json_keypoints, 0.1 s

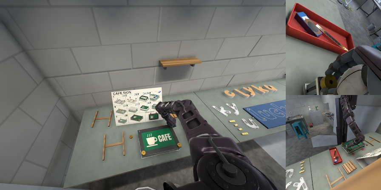R 407 -435 897, 0 0 -100, -80 -60 0, 19, tips 13 23 104, 21 54 105, 5 55 105, -8 34 48, -18 34 44. Base. Head -28 42. Camera 127 -43 1606, 66 -34 -67, -47 -89 0
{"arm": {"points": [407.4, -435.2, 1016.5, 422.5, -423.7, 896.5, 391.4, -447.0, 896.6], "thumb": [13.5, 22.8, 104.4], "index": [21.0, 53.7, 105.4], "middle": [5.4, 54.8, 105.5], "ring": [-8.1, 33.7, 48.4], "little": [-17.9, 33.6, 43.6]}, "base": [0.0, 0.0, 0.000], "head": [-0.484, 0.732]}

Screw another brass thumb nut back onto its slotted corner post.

{"arm": {"points": [408.2, -435.0, 1016.5, 424.4, -423.0, 896.4, 391.0, -447.1, 896.6], "thumb": [13.5, 20.8, 104.4], "index": [21.0, 55.7, 105.4], "middle": [5.4, 57.8, 105.5], "ring": [-8.2, 33.4, 49.8], "little": [-17.9, 32.6, 44.8]}}
